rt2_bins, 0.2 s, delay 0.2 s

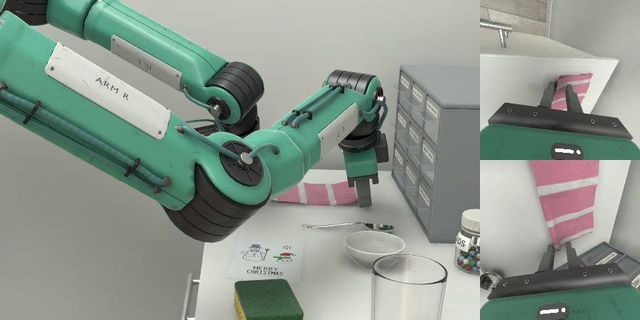R 808 -307 23, 46 17 -87, 61 65 45, 24. L 668 -168 24, 40 27 -88, 63 62 47, 24. Camera -222 -1051 440, 68 68 -28, 71 -70 2

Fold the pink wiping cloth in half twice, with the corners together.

0 125 124 142 128 128 128 200 120 128 141 128 128 128 199
